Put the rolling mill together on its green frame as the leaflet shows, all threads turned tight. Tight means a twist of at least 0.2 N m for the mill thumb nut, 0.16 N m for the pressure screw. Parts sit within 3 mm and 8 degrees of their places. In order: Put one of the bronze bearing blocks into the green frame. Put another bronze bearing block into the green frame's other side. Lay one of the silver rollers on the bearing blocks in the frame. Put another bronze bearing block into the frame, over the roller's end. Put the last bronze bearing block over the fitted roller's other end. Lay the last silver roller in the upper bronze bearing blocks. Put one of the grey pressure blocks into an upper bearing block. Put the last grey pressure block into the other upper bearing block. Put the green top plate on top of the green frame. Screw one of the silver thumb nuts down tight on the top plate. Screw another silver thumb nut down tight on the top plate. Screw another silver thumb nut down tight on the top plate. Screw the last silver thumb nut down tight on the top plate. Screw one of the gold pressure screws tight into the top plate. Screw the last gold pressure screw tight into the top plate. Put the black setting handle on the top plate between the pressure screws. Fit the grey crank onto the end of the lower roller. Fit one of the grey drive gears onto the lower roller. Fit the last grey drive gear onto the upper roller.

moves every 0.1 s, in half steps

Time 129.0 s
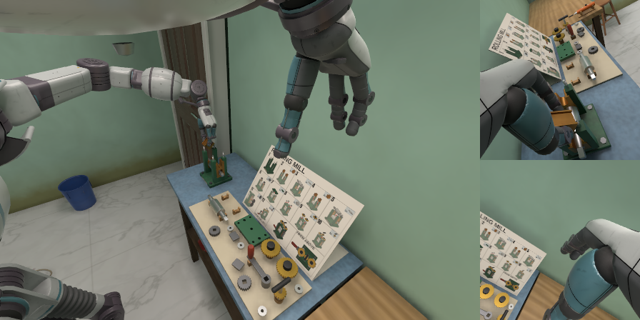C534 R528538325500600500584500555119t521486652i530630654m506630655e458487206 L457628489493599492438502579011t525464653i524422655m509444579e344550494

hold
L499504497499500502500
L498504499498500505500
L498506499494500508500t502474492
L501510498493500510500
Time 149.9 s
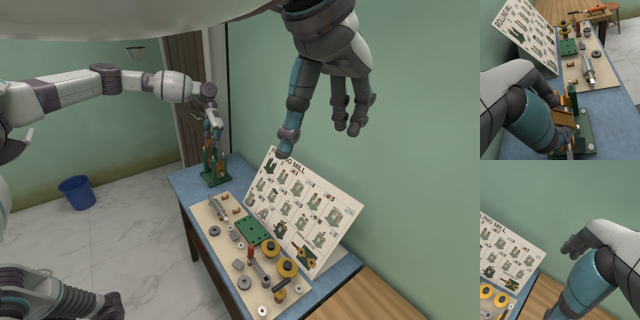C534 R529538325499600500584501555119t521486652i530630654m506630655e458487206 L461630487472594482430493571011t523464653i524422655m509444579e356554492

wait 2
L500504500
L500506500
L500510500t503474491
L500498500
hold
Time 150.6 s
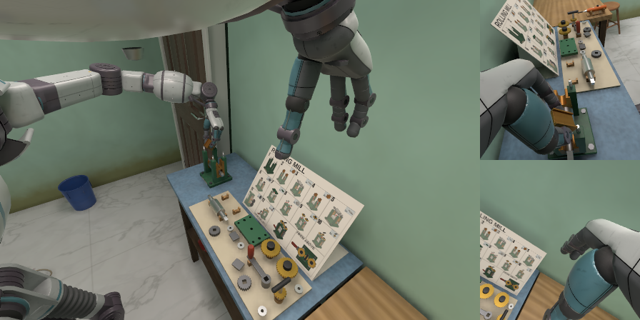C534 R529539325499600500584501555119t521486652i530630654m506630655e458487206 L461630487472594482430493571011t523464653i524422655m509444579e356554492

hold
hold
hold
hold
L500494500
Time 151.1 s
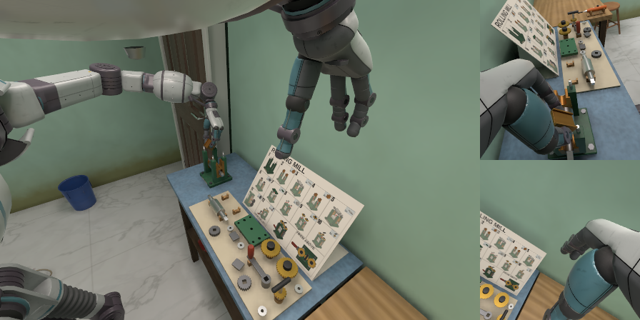C534 R529538325499600500584501555119t521486652i530630654m506630655e458487206 L461630487472594482430493571011t523464653i524422655m509444579e356554492

L500488500
L500488500
hold
hold
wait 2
L501498498502500501500
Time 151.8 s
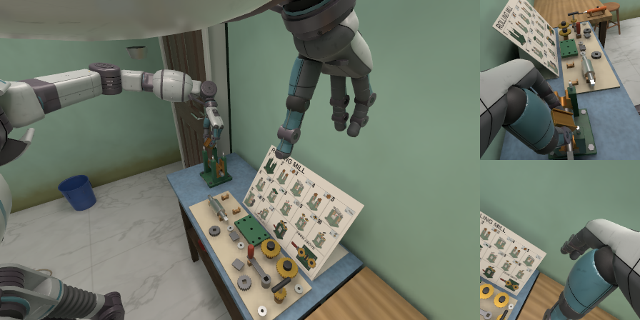C534 R529538325499600500584501555119t521486652i530630654m506630655e458487206 L460628488472594482430493571011t523464653i524422655m509444579e355554492

L501500498506502501500
L502502496509502500500
L502504496507502499500
L501506498504502500500
L500508500
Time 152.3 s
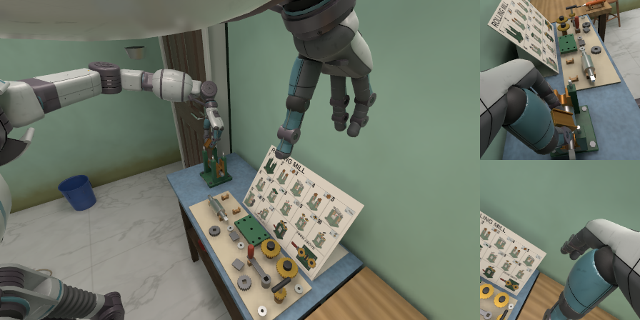C534 R529538325499600500584501555119t521486652i530630654m506630655e458487206 L461630487472595487431489572011t523464653i524422655m509444579e355553492

L500510500
L500510500
L500498500
hold
hold
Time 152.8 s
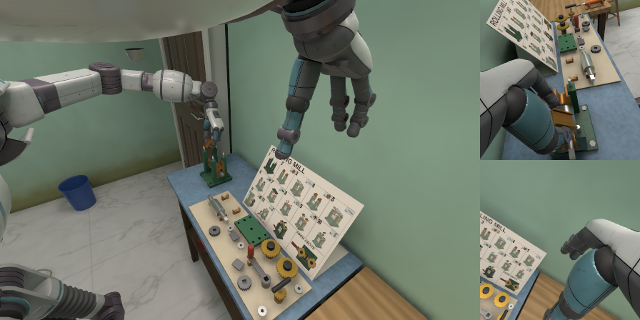C534 R529539325499600500584501555119t521486652i530630654m506630655e458487206 L461630487472595488431489572011t523464653i524422655m509444579e355553492

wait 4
L500500500
hold
L502500501
hold
hold
L500500500
L498500499
hold
hold
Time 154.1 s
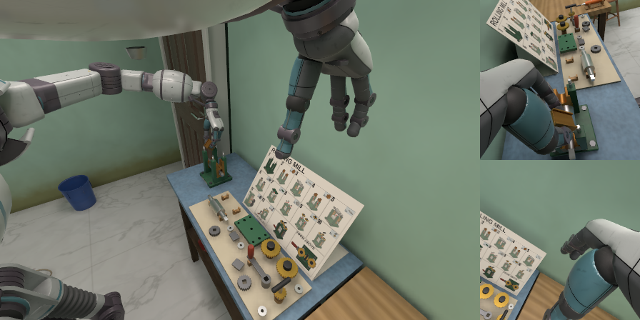C534 R529538325499600500584501555119t521486652i530630654m506630655e458487206 L461630487472595488431489572011t523464653i524422655m509444579e355553492

L497500501
hold
L499500502
L501500503
L502500501
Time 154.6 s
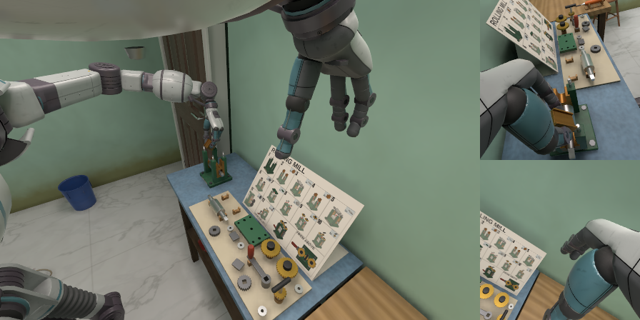C534 R529538325499600500584501555119t521486652i530630654m506630655e458487206 L461630487472595487431489572011t523464653i524422655m509444579e355554492

hold
L503500499
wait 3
L501504498
L501506498
L500508500
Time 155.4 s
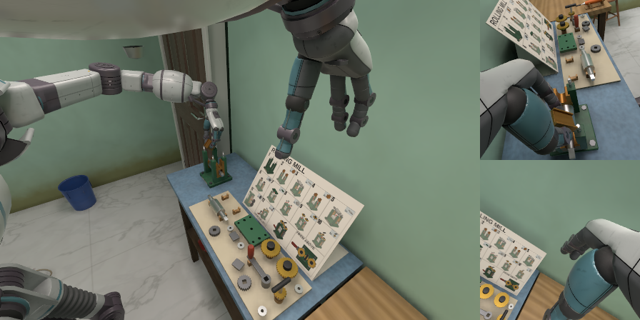C534 R529538325500600500584501555119t521486652i530630654m506630655e458487206 L461630487472595488431489572011t523465653i525422655m509444579e355554492

L500498500
hold
hold
hold
hold
hold
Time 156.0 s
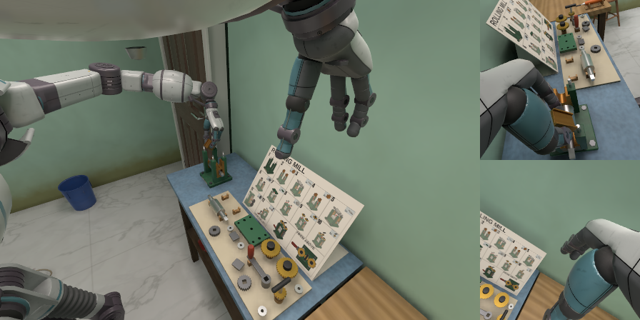C534 R529538325499600500584501555119t521486652i530630654m506630655e458487206 L461630487472595488431489572011t523465653i524422655m509444579e355554492

L502492501
L502486501
hold
L499494497
hold
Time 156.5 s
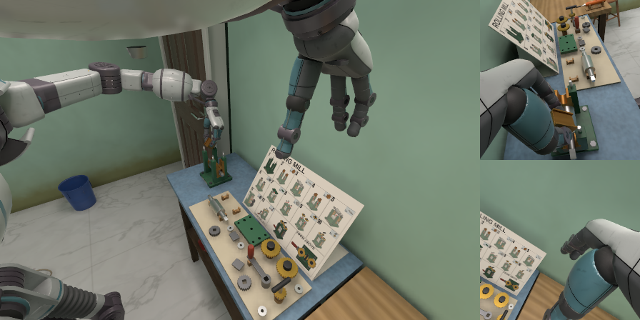C534 R529538325499600500584501555119t521486652i530630654m506630655e458487206 L461628487472595487431489572011t523465653i524422655m509444579e355553492

hold
hold
L500486500
L500472500
L500460500
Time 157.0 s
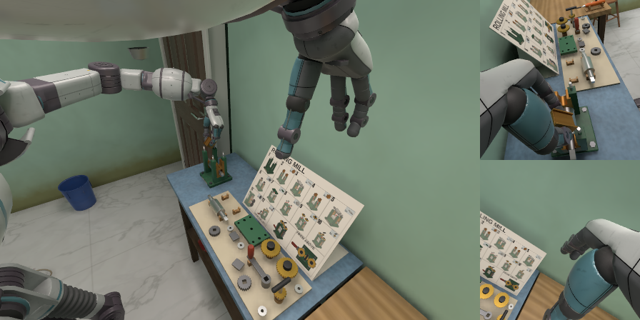C534 R529538325499600500584501555119t521486652i530630654m506630655e458487206 L461626487472595487431489572011t523465653i524422655m509444579e355552492

L500462500
L498470499502500495500
L496478500505502489500
L491490500509506480500e456490506
L490498498513508471500t502474492e442494507
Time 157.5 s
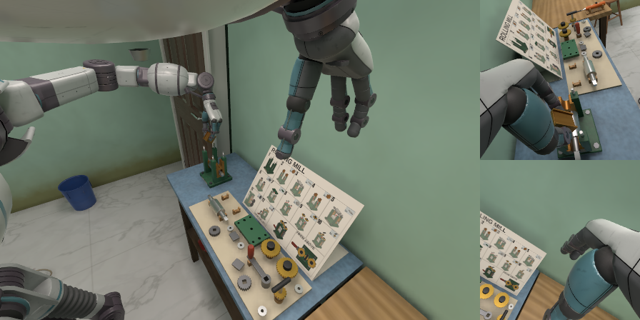C534 R529539325499600500584501555119t521486652i530630654m506630655e458487206 L461620487479597491432492573011t523465653i524422655m509444579e349550493

L486502498516510465500
L485502495516510465500
L486504498516510465500
L486506498514510464500
L487504499515510463500
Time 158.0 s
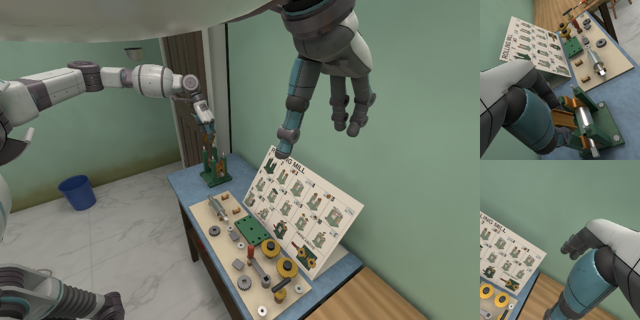C534 R529538325499600500584501555119t521486652i530630654m506630655e458487206 L458621487508600506437501578012t522465653i524422655m509444579e332552494

L486506498516510463500
L486504496516510465500e437508494
L488504497513510471500
L492504499509506475500
L494506499506504483500
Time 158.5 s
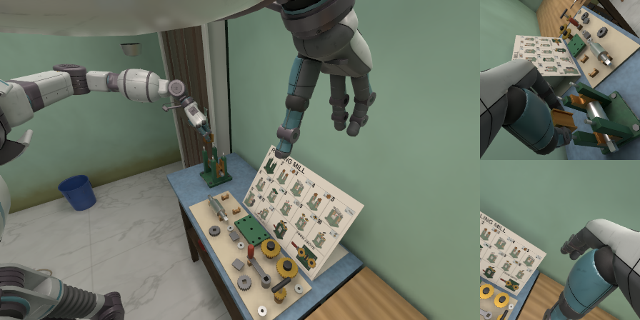C534 R529538325499600500584501555119t521486652i530630654m506630655e458487206 L457622487534593516444507583012t522465653i525422655m509444579e317555492

hold
L500498500502502496500
hold
hold
hold
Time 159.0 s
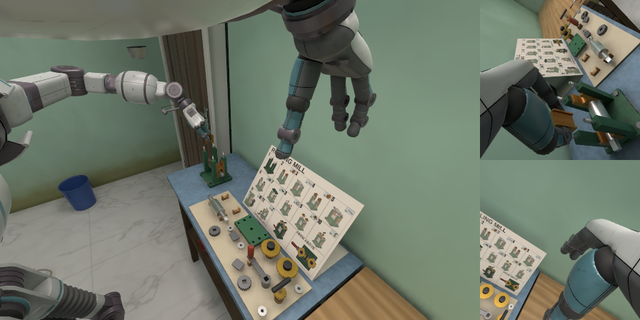C534 R529539325499600500584501555119t521486652i530630654m506630655e458487206 L457623488539591517445508583012t522465653i525422655m509444579e315555492

L498508499501498498500
L498520499501496498500
L496536498501496498500
L498542499
L498542499
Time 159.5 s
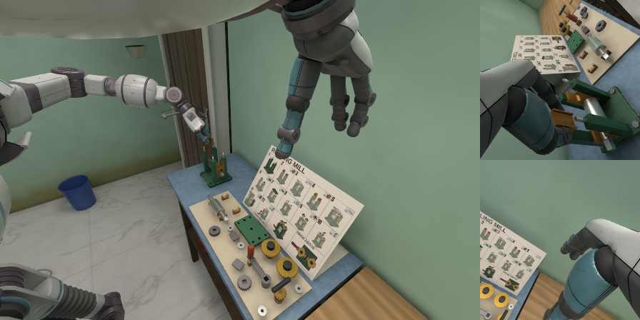C534 R529538325499600500584501555119t521486652i530630654m506630655e458487206 L456629488539590518444508582012t522465653i525422655m509444579e315558492

L500530500
L500516500t504473492
hold
hold
hold
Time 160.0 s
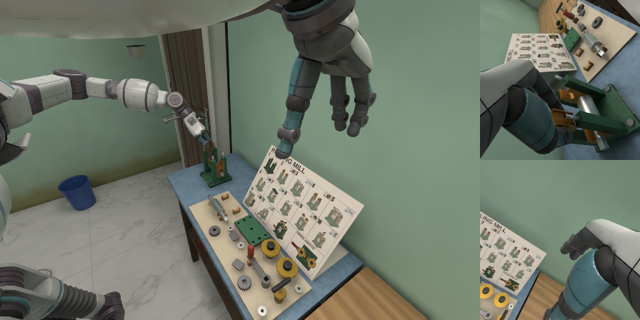C534 R529538325499600500584501555119t521486652i530630654m506630655e458487206 L456633488539590518444508582012t523465653i524422655m509444579e315559492

hold
L500500500
L500504500e502494501
L500508500
L500508500
L498508499
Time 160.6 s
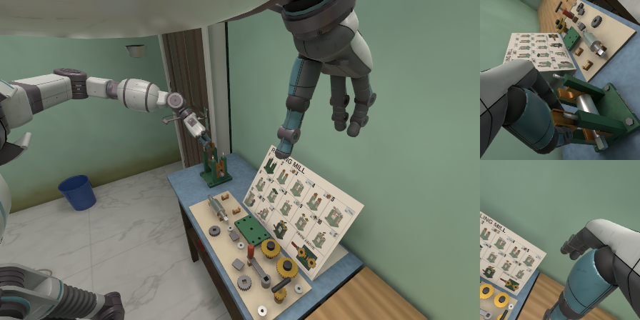C534 R529538325499600500584501555119t521486652i530630654m506630655e458487206 L456635488539590518444508582012t523465653i525422655m509444579e316559492

L498504499
hold
hold
hold
L501508498499500502500
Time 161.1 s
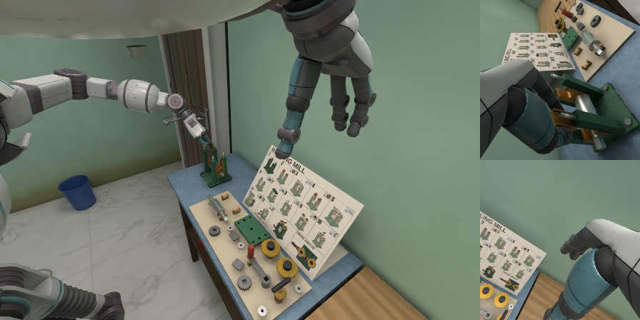C534 R529538325499600500584501555119t521486652i530630654m506630655e458487206 L456636488539590518444508582012t523465653i524422655m509444579e316559492

L500520500498500505500
L502522501491500516500
L504516502486500522500
L505512502485500524500
L504514502489500519500
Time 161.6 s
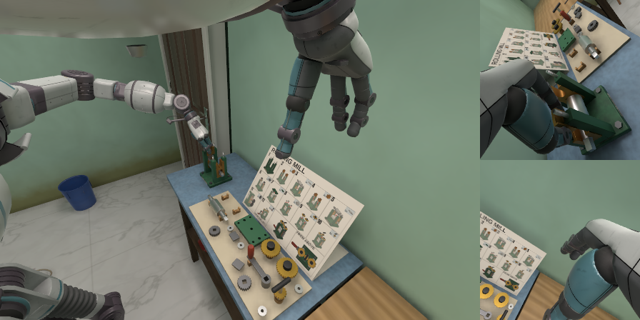C534 R529539325499600499584501555119t521486652i530630654m506630655e458487206 L457640488528596511443507582011t522465653i524422655m509444579e323561493

L502526501494500513500
L498538499e517508501
L498538499e509508500
L498524499e504506500
Le500502500
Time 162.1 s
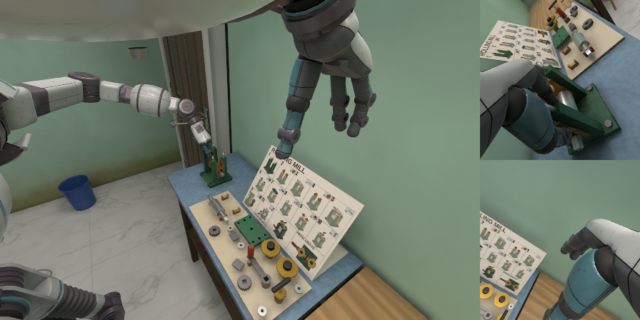C534 R529538325500600500584501555119t521486652i530630654m506630655e458487206 L457648488522597508442506582011t522465653i524422655m509444579e328563493

hold
hold
hold
hold
L500502500t502486497i501514496
Lt500501500i500501500
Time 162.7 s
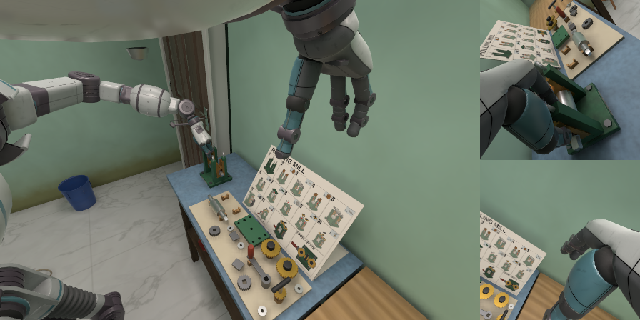C534 R529538325499600500584501555119t521486652i530630654m506630655e458487206 L457648488522597508442506582012t522465653i524422655m509444579e328563493

Li500499500
L500502500
Lt501500500i500499500
L500500500t500501500
Lt501504500i500495500m500500501
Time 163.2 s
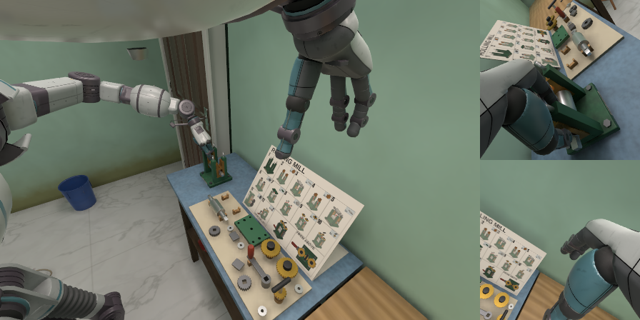C534 R529539325499600500584501555119t521486652i530630654m506630655e459487206 L457648488522597508442506582016t522468653i524419655m509444579e328563493

Lt500508499i499491499m500501506
Lt500506500m500502509
Lt500502500i499496500m500502509
Lt500499500m500500507
Li499501500m500499505
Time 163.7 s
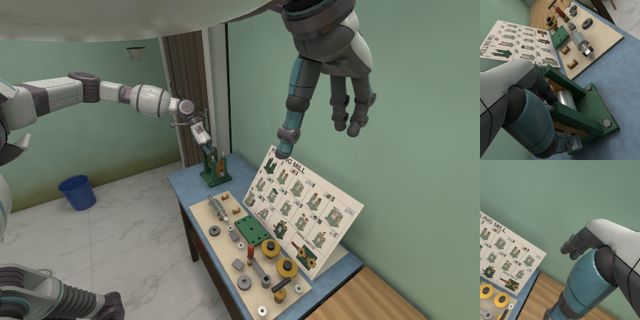C534 R529538325499600500584501555119t521486652i530630654m506630655e458487206 L457648488522597508442506582024t522473653i523411655m509446590e328563493

L500490500
L500474500
L500452500
L500436500
L499428502e488470501
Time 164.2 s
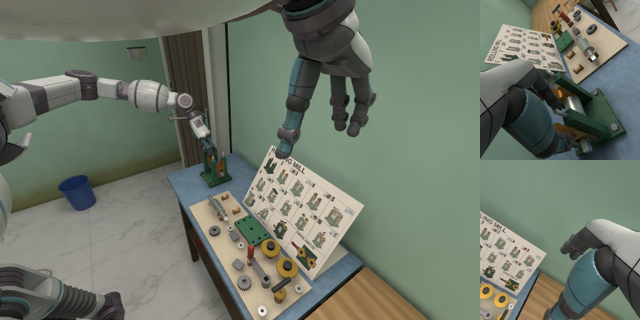C534 R529538325499600500584501555119t521486652i530630654m506630655e458487206 L457638488523597508442506582024t522472653i522412655m509446592e326560493

L499430502e490470502
L502440501e493476501
L500456500e496486500
L501472503
hold
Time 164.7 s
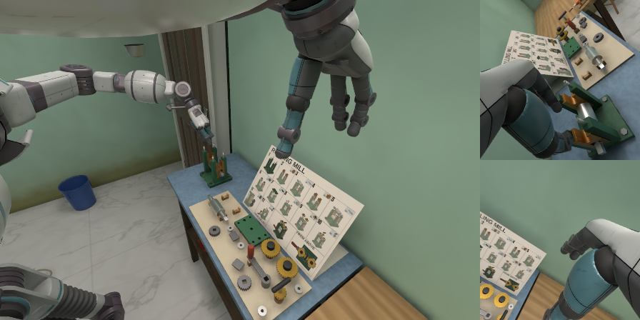C534 R529538325499600500584501555119t521486652i530630654m506630655e458487206 L457626488522597508443506582024t522472653i522412655m509446592e324555493

L500500500
hold
hold
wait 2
Lt499504501i501494501m499500505
Lt499517503i500481503m499498524
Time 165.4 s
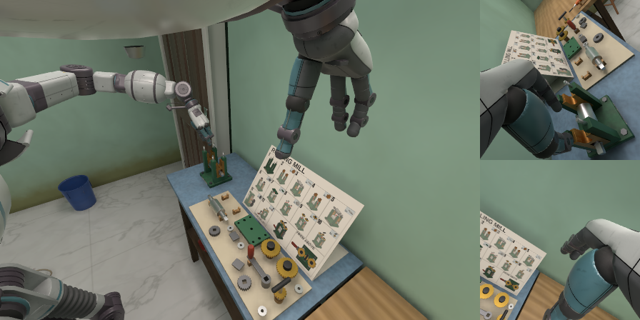C534 R529538325499600500584501555119t521486652i530630654m506630655e458487206 L457626488522597508443506582028t521475654i523408655m508446595e324555493

Lt500526502i507469501m497465553
Lt500535498i509468498m499437555
Li509478496m501431534
Lt500515497i506489498m503461511
Li503496499m502480500
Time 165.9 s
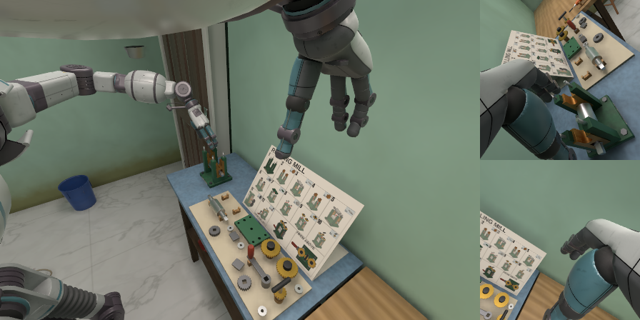C534 R529538325499600500584501555119t521486652i530630654m506630655e458487206 L457626488522597508443506582119t521513652i533371654m508377656e324555493

hold
L501500498500498500500t500498501i500505501m501500499
L505500480498492499500t500494501i500509501m500507499
L509500460497482501500t500491501i500511501m500511500
L514502440495472502500t500489501i500510500m500511500
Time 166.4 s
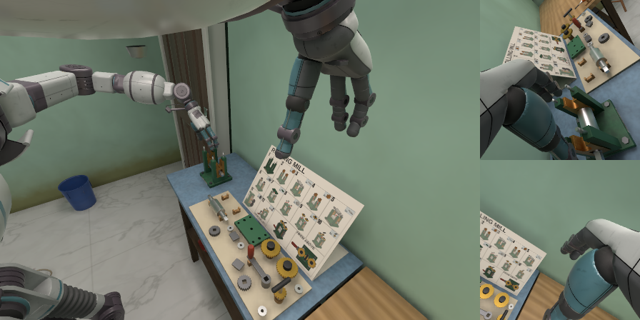C534 R529538325499600499584501555119t521486652i530630654m506630655e458487206 L458627483521597509436507576106t521507653i533381655m509380654e324555493

L518502431495464502500t500490500i500510499m500511500
L517508427495460502500i500510500m500511500e497482501
L518510431495460502500t500496498i500510500m500511500e505478502
L517512433493460501500t500494500i500511500m500511500e513480501
L515512432492460503500t500491500i500511500m500511500
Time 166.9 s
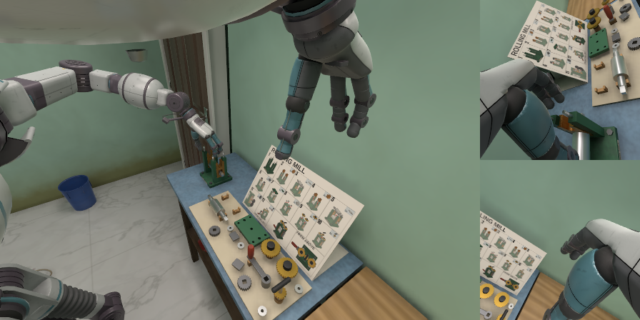C534 R529539325499600500584501555119t521486652i530630654m506630655e459487206 L462629466515598510414508550077t521495653i533398655m509398654e325551494

L517510433493460501500t500490500i500511500m500511500
L515514432495460502500t500489500i500505500m500505500
L517512433495460502500t500489500i500505500m500505500
L517510433495460502500t500501500i500501500m500501500
L519512434493460501500t501495499i500505499m500505499
